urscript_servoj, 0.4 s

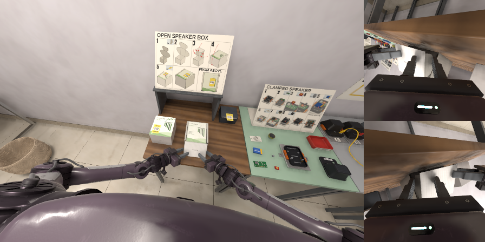R joints 11 47 -69 97 13 -4 53, 439 -70 38, 66 60 -46, -55 80 24, 46. L joints 20 47 -81 94 17 -1 58, 435 49 37, 62 -66 -43, 60 75 -28, 37. Torso joints 861. Base. Head 10 52. Camera 126 13 745, 61 10 -79, 17 -99 0
servoj([0.1883, 0.8280, -1.2048, 1.6903, 0.2306, -0.0642, 0.9320]) # right
rq_move(148) # right
servoj([0.3446, 0.8167, -1.4122, 1.6482, 0.2975, -0.0130, 1.0202]) # left
rq_move(169) # left
set_torso([0.861])
set_base([0.000, 0.000, 0.0000])
set_head([0.1661, 0.9069])

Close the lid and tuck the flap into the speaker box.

servoj([0.1970, 0.8223, -1.2045, 1.6741, 0.2166, -0.0520, 0.9354]) # right
servoj([0.3542, 0.8112, -1.4104, 1.6293, 0.2785, 0.0098, 1.0314]) # left
rq_move(171) # left
set_base([0.000, 0.000, -0.0003])
